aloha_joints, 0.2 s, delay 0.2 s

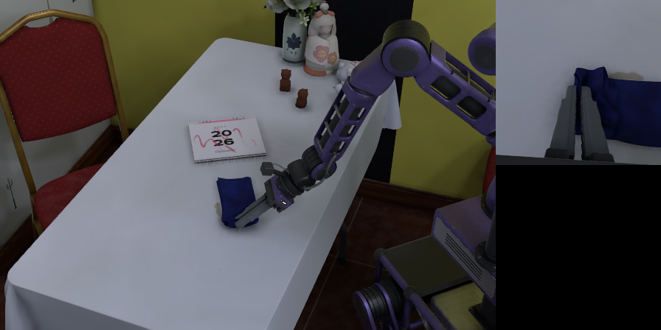R joints -55 47 0 112 150 30 14, 327 544 771, 20 73 -65, 96 -27 0, 5. Torso joints 45. Camera -931 1037 2003, 73 -30 -62, -39 -92 -1
[-0.965, 0.824, -0.006, 1.950, 2.611, 0.525, 0.252, 0.07, 0.045]

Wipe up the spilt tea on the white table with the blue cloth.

[-0.992, 0.869, 0.024, 1.849, 2.590, 0.475, 0.267, 0.05, 0.044]
